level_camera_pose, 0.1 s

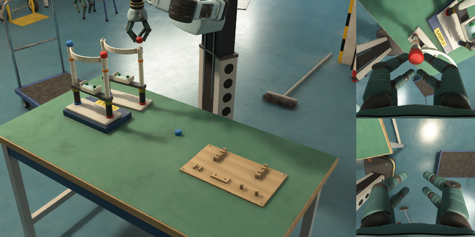R -503 737 2297, 0 100 0, -71 0 71, 29, tips 18 -23 131, 19 23 131, -19 23 131, -19 -22 131. L -174 707 1829, 0 100 0, -96 0 -29, 25, tips 19 21 131, 19 -20 131, -19 -9 128, -19 10 128. Base. Camera 1787, 0 52 85, 100 0 0
R374684824500600500429500571029t500500500i500500500m500500500r500500500 L456677707500600500404500471025t500500500i500500500m500500500r500500500 B500500500

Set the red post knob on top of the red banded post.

R374684824500600500429500571030 L457679707499600501404499471009t500492498i500512496
